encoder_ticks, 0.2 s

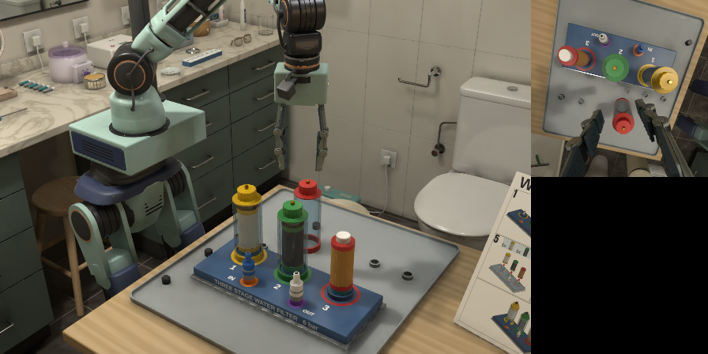R joints -40 45 -73 88 44 79 23, 547 -44 258, 0 0 -100, -86 -51 0, 57. Torso joints 436. Base. Camera 1167 -946 794, -55 70 -47, 79 61 -2
1591,2563,1215,3050,2545,2952,2312,57,436,0,0,2048

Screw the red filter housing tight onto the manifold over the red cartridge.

1576,2525,1255,3074,2504,2916,2110,57,435,0,0,2048
